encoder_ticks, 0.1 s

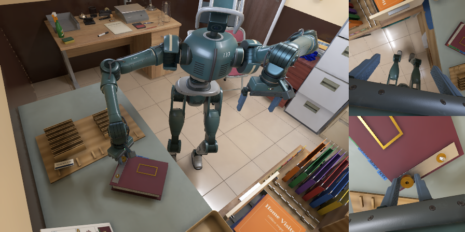R joints 89 60 -105 77 -87 75 -39, 507 -421 81, 0 0 -100, 83 -56 0, 33. L joints 132 15 -112 68 -49 98 -133, 492 86 420, 0 0 -100, 0 -100 0, 110. Torso joints 399. Base. Camera 986 -265 889, -68 8 -73, 4 100 8
3063,2727,857,2926,1058,2900,1604,33,3553,2221,773,2817,1485,3165,538,110,399,0,0,2048

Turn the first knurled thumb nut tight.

3069,2727,849,2926,1062,2897,1285,33,3553,2221,773,2816,1485,3166,538,110,398,0,0,2048
